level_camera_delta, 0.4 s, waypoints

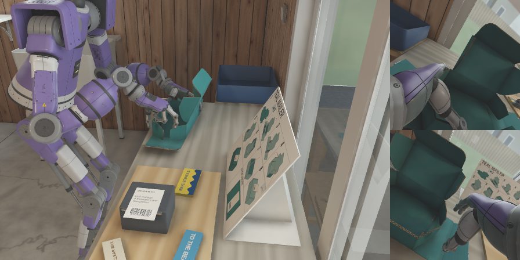R -117 560 1103, 14 99 7, 97 -13 -19, 83, tips 15 -2 125, 24 96 126, 6 96 125, -10 41 66. L -53 591 1325, 6 46 -88, -99 -11 -12, 96, tips 17 37 106, 21 -130 106, 4 -130 109, -12 -131 104. Base. Camera 646, 0 47 88, 100 -1 0

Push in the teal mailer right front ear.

R514534524488507495499t500501500i500499500m500499500r500500501 L500510499501501496500t484497500i500501501m500501500r500500500
